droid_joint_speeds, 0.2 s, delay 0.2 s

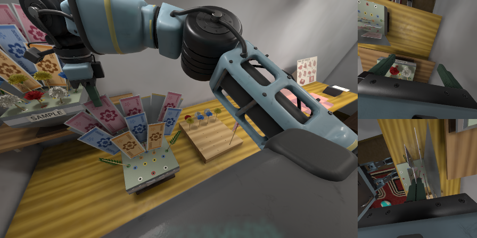R joints 124 -4 -99 55 -61 94 -31, 482 56 443, 0 5 -100, 100 0 0, 0. L joints 137 35 -107 53 -68 115 -162, 500 359 571, 0 1 -100, 1 100 1, 110. Torso joints 517. Base. Head -26 41. Camera 87 -37 650, 68 -33 -66, -43 -90 0

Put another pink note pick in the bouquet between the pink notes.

[-0.06, 0.08, -0.03, 0.17, -0.05, -0.11, 0.06, 1.00, 0.00, 0.00, 0.00, 0.00, 0.00, 0.00, 0.00, 0.00, -0.001, 0.000, 0.000, 0.00, 0.00, 0.00]
